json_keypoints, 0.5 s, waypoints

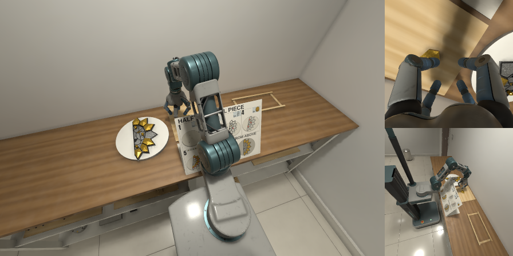R 635 34 87, 0 1 -100, 34 94 1, 63, tips 0 -41 158, 41 0 158, 0 41 158, -41 0 157. Base. Camera 12 141 741, 59 -19 -79, -30 -95 0
{"arm": {"points": [635.5, 33.5, 206.6, 621.0, -4.8, 86.4, 649.5, 73.6, 86.9], "thumb": [0.0, -41.3, 157.7], "index": [41.2, 0.0, 157.6], "middle": [0.0, 41.1, 157.7], "ring": [-41.1, 0.0, 157.4]}, "base": [0.0, 0.0, 0.000]}

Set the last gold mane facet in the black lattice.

{"arm": {"points": [637.7, -17.8, 198.1, 622.6, -56.5, 78.1, 653.1, 20.9, 78.1], "thumb": [0.0, -41.4, 157.6], "index": [41.0, 0.0, 157.9], "middle": [0.0, 41.0, 157.6], "ring": [-41.2, 0.0, 157.4]}}
